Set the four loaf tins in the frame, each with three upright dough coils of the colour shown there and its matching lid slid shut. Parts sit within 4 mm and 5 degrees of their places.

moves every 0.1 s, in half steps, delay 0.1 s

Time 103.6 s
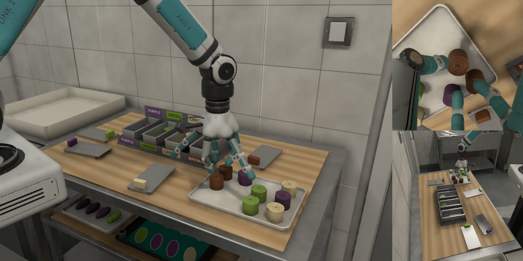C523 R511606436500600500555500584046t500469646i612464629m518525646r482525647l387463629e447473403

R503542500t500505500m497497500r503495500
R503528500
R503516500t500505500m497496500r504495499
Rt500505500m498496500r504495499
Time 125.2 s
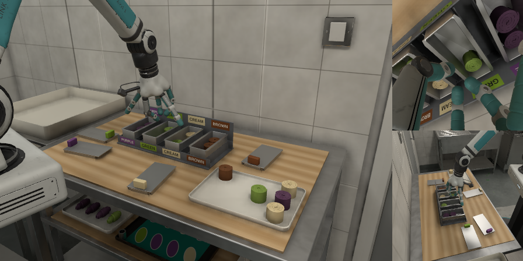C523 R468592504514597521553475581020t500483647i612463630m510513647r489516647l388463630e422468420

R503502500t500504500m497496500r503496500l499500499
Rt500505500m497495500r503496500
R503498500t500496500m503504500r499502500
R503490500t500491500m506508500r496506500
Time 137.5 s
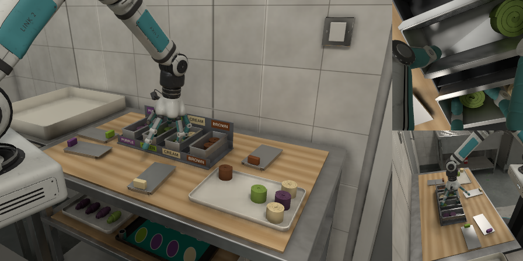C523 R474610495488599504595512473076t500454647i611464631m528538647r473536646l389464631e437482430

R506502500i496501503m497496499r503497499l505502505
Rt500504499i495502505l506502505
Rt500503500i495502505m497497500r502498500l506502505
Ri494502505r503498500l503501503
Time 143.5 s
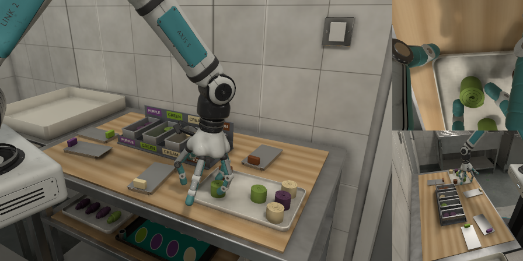C523 R501612428487599500599513499084t500450647i610464631m529541646r471541647l387463629e449474401

hold
R503500500
R503492500
R503486500t500502500i502499498m499499500r501498500
R503476500t500505500m497496500r503496500
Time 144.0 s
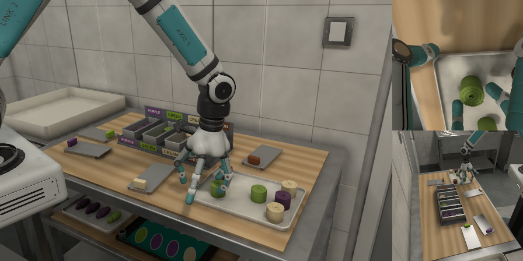C523 R501610428487599500599513499083t500451647i610464632m529540646r471540647l387463629e448473400

R504470501t500509500m495493500r505493500
R511470500500500497500t500510500m494491500r507491500
R520472500501502493500t500511500m493491500r507491500
R524474501500504492500t500505500m493491500r507491500
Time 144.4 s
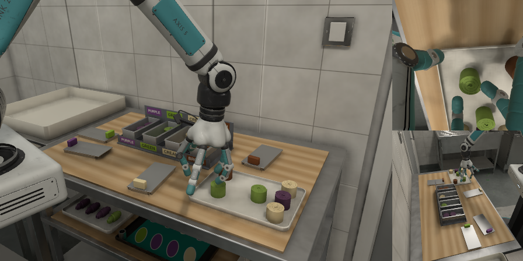C523 R503603428490599500599510499061t500462647i610464631m523532646r477531647l387463629e445470399

R527474501500504492500t500505500m497496500r503495500
R527480501500504492500t500504500m497496500r502497500
R525486500500504492500t500505499m499498499r502497499l501500501
R520492500500504492500t500501500m500499500r501499500l501500500
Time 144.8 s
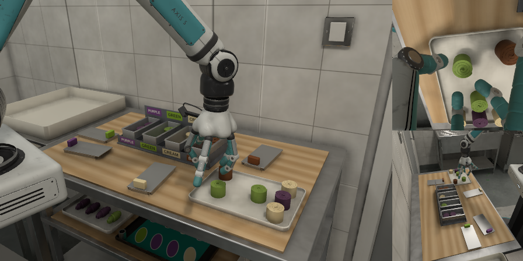C523 R508599428496600500600504496048t500468647i610464631m519526646r481526647l387463629e443469398

R517496500500502492500t500501500i503499497m500499500
R511500500l499500499
Rl498500498
hold
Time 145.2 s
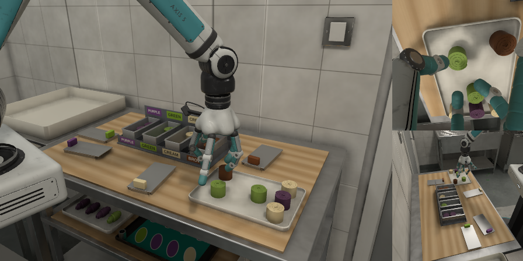C523 R510598428500600500600500495047t500469647i611464631m519525646r481525647l391465633e442468397

Rl496499496
R503506500l498499498
R504528499
R507552499l498499498
R507562499l496499496
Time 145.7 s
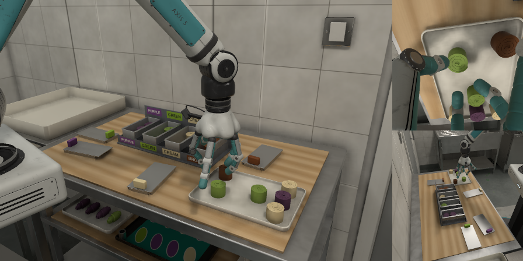C523 R511603428500600500600500495047t500469647i611464631m519525646r481525647l391465633e445470399

R504556499t500502500m499499500r502498500
R501542499t500505500i501500499m497497500r503495500
R503530500r503495500
R503516500t500505500m497497500r503495499
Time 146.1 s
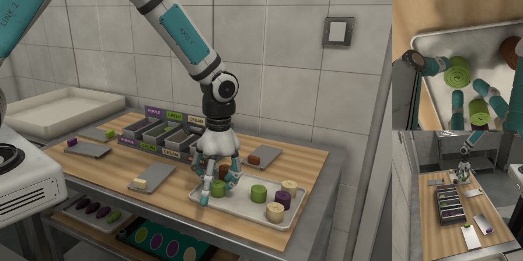C523 R511612427500600500600500495039t500473647i611464631m517523646r484522647l391465632e450474401

Rt500505500i502499498m497496500r504495499
Rt500499500r501499500
Rt500502499m500499499r501499499
Rt500505497i500500499m498497498r503496497l498499498
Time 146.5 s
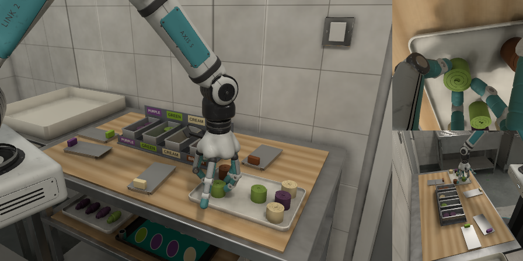C523 R511613427500600500600500495036t500474647i611464631m515521647r485520647l391465632e450474401

Rt500506498i497501503m499499499r502497498l501500501
R503500500i496501503l502501502
R503480500t500504499i497501502m498498499l502501502
R504456501l502501502
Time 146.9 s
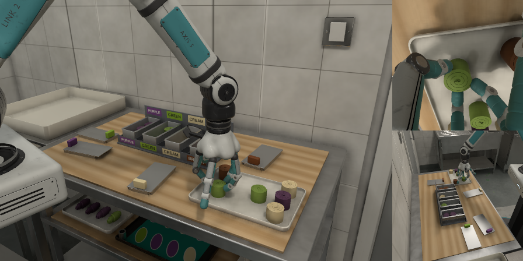C523 R511611427500600500600500495034t500476646i606465635m515521646r485520646l392465634e449474400

R501428504503492500500i495502504
R497412511504484499500i494502504
R485410530503476497500
R471420553504472496500i496501502m498497499r502496499l501500501
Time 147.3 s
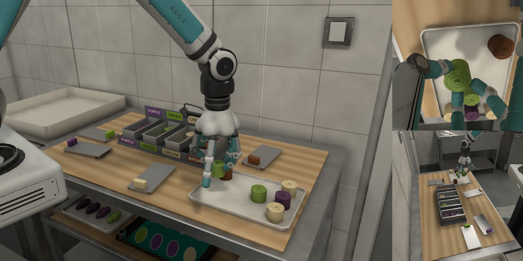C523 R509594431502600502600498506034t500476646i601467639m515521646r485520646l394466635e439466397

R461442574507470496500t500504498i497501502r503496498l502500501
R453468588507468496500t500505498i497501502m498496498r503496498l503501502
R447488594504468496500i496502503l503501502
R447496597506470494500m498498499r502497499l505502503
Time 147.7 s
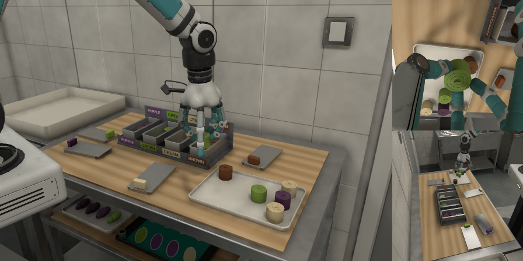C523 R498585451505600507595493531032t500477646i596469641m515520646r486519646l397467638e429463399

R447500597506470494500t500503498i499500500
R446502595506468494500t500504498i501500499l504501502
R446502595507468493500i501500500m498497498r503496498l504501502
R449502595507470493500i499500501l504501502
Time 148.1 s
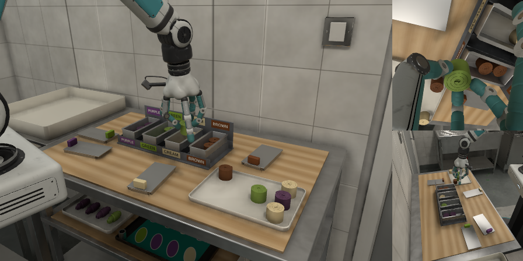C523 R487585470508599512586487549032t500477646i597469641m514521646r486519646l402468640e425463404

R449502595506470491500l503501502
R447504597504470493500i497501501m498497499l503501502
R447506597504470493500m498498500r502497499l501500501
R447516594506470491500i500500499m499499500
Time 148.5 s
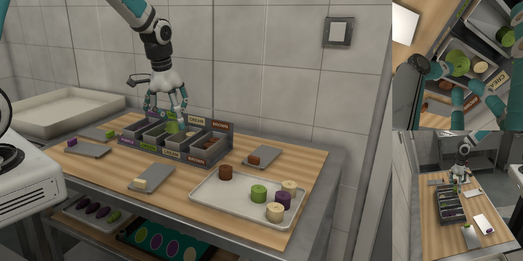C523 R475585491511598517572481566026t500480645i593470643m513518645r488517645l406469643e423465412

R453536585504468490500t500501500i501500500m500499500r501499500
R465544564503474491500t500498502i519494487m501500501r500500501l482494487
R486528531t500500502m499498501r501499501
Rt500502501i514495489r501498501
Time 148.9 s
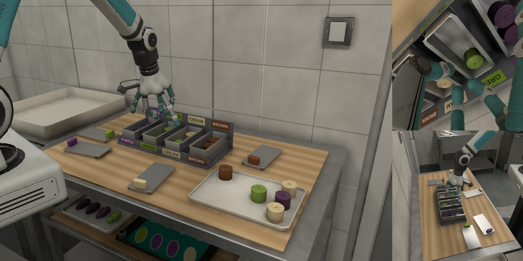C523 R468592505514597520558476577025t500480646i610465632m513517646r488516646l390464632e422469420

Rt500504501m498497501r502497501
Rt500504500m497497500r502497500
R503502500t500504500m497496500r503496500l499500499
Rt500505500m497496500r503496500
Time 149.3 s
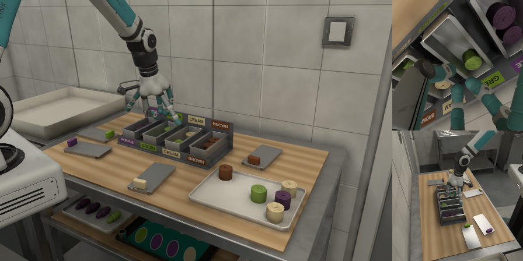C523 R468592504514597521559475577016t500485646i613463629m510514647r491512647l388464630e422468420

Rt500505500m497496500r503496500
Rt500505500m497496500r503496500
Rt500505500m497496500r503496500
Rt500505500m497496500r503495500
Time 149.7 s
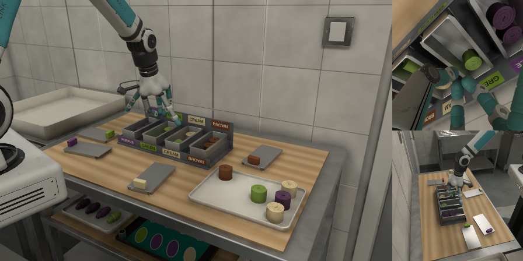C523 R468592504514597521559475577006t500490647i613463629m508510647r493509647l389464631e422468420

Rt500505500m496495500r505494502
R510502496499500501500t500495500m500501499r499503499l498499498
R521502487494498503500
R535502476492496506500
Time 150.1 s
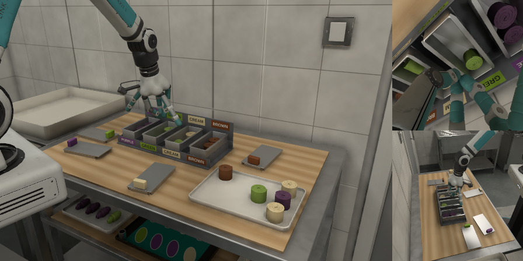C523 R469592503513597519558477578005t500489647i613463629m508509647r494507648l388463630e423469420

R548500468489494506500l499500499
R556502463486494509500
R558508458485494510500
R551514463486494509500
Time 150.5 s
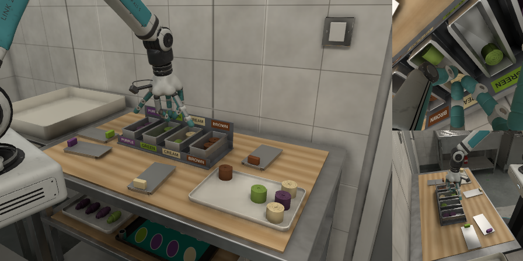C523 R480592495506599510556488582009t500487647i613463629m508510647r492510647l389464631e429471420

R536522474489496506500l498499498
R521522487492498503500
hold
hold
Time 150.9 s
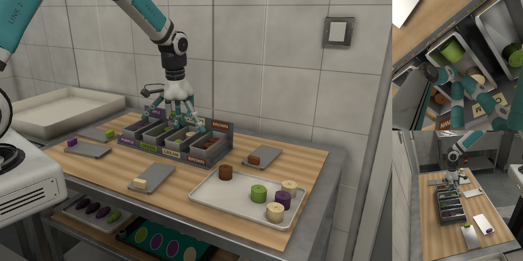C523 R484596491503600504554495584010t500487647i613463629m508510647r492510647l387463629e433474422

hold
hold
R497524492492496506500
R491546483485492510500
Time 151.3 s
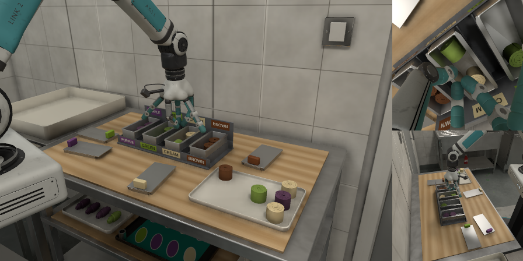C523 R483599490500600500553500585010t500487647i613463629m508510647r492510647l387463629e434475423

R494554486
R499544496
R501530499
R501522499
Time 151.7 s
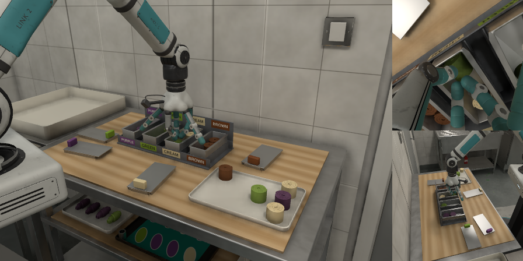C523 R482606489499600497551503586010t500487647i613463629m508510647r492510647l387463629e437479427

R503514500
R503512500499500501500
R504510501
R504508504m500501501
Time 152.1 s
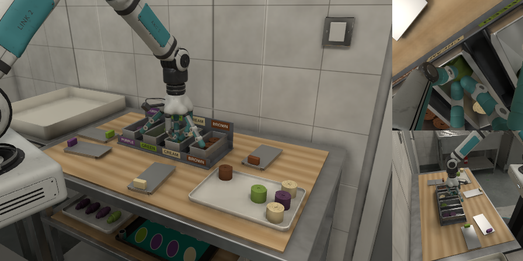C523 R482608489499600497551503586008t500487647i613463629m507509646r492510646l387463629e437480428

R507506507m500502501
R509504508r500502501
R509504508m501503501
R507504510
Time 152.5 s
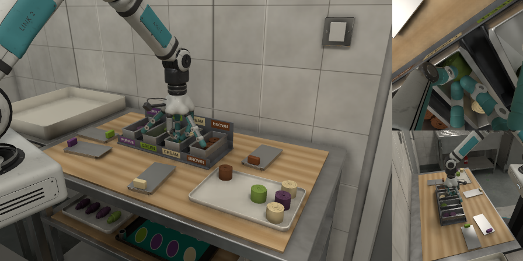C523 R483608490498600497551504586009t500487647i613463629m507509646r492510647l387463629e438481429

R507504510m501503502
R507504507m500500501r500499500
Rm500499500
R504502501
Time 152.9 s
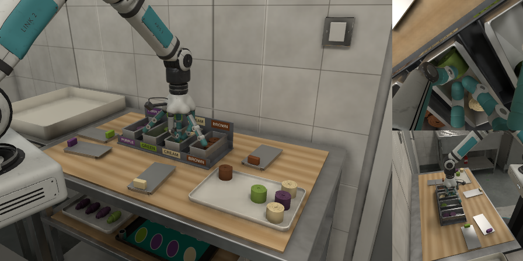C523 R484608492498600497551504586010t500487646i613463629m508511647r492511647l387463629e438482430

R503496500
R503488500
R503474500
R503462500
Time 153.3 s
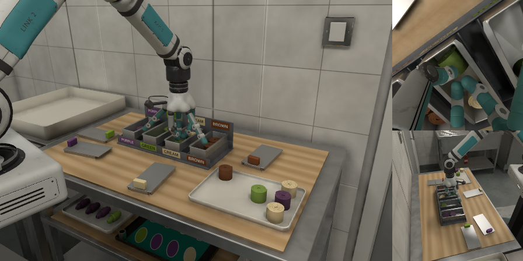C523 R484605492498600497551504586010t500487647i613463629m508511647r492510647l387463629e438481429

R503458500
R503462500
R503478500
hold
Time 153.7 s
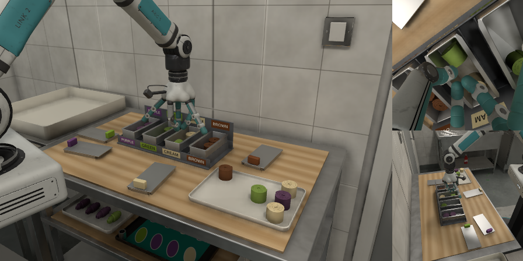C523 R484597492499600497551503586010t500487647i613463629m508511647r492510647l387463629e435477426

R503502500
hold
Rt500499500m500501500r499501500
R500502500501508501500t500495500m502504500r497504500
R499502501501514501500t500492500m504506500r495507500
R499502501500520503500t500490500m506508500r494509500
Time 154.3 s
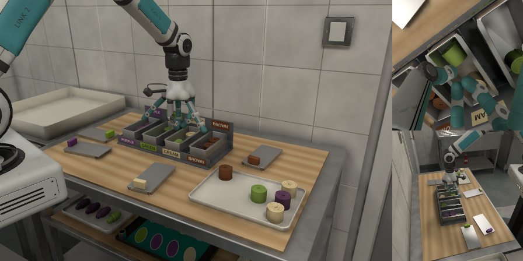C523 R484597492498600498555503584015t500484647i613463629m509512647r491512647l387463629e435477426

R496502501500524503500t500489500m507509500r493510500
R494502503500528503500t500489500m507510500r493510500
R492502503501530504500t500489500m507510500r493510500
R492502503500532506500t500489500m507510500r493510500
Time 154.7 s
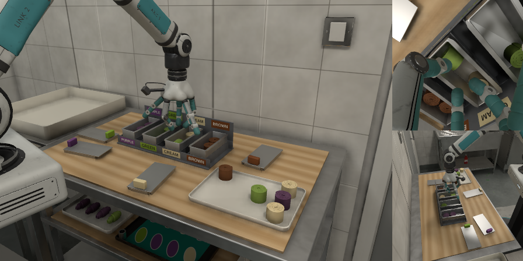C523 R482597493496600498569504572041t500471647i613463629m516523647r483523647l387463629e435477426

R493502501500534506500t500489500m507510500r493510500
R494502503500534506500t500489500m507510500r493509500
R494502503499534504500t500489500m507510500r493509500
R492502503499534504500t500489500m507510500r493509500
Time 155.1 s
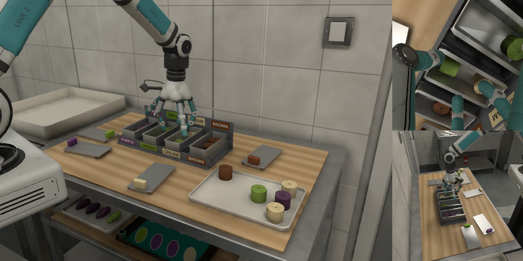C523 R480597493492600500585507553070t500457647i613463629m525534647r475535647l387463629e435477426

R492502503500534506500t500489500m507510500r493510500
R492500503500532506500t500489500m507509500r493510500
R493502501497532506500t500490500m507509500r494509500
R492502503497534506500
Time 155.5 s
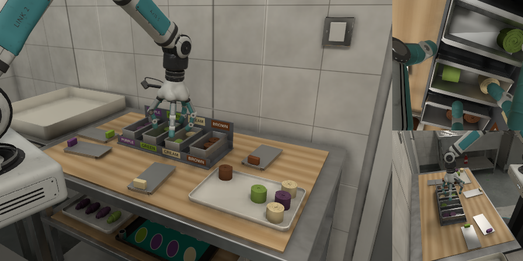C523 R477597494489599502595510530098t500443647i613463629m533546647r466546647l387463629e435477426

R492502503497534506500
R492502503497532506500m501501500
R493502501497532506500
R494502503497532506500
